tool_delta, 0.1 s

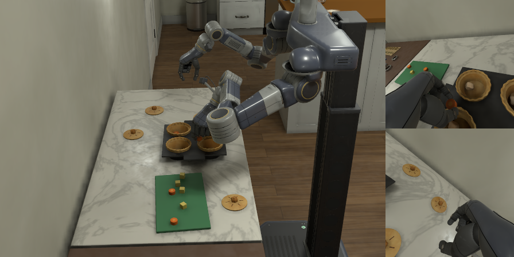R -45 869 1984, 0 100 0, -100 0 0, 21, tips 15 21 125, 16 72 125, 6 43 74, -10 40 66, -21 39 60. L -9 931 1583, -17 97 15, 66 0 75, 8, tips 15 -31 124, 16 -64 125, 6 -44 64, -10 -42 57, -22 -41 52. Base. Camera 1021, -2 49 87, 100 3 0

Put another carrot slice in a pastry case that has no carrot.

R500500500500500500499t500500500i500500500m500500500l500500500 L523548508499500501492t501493498i501507498m500500501r500501500l501501501 B500500500
